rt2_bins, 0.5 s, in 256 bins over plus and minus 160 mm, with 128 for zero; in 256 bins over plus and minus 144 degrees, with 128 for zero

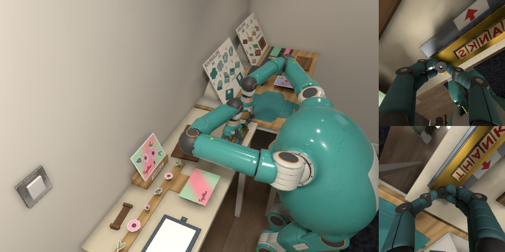R 377 -213 47, 2 2 -100, 71 70 3, 15, tips 0 -17 145, 12 15 146, -12 16 146. L 365 -18 46, 1 1 -100, -59 -81 -2, 16, tips 0 17 145, 12 -17 146, -12 -16 146. Base. Camera 23 935 976, 40 -67 -62, -87 -49 -3

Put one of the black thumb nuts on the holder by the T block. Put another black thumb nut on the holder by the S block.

0 128 129 128 128 129 75 254 128 128 128 128 128 128 128 128 128 128 129 128 128 128 72 253 128 128 128 128 128 128 128 127 128 128 128 128
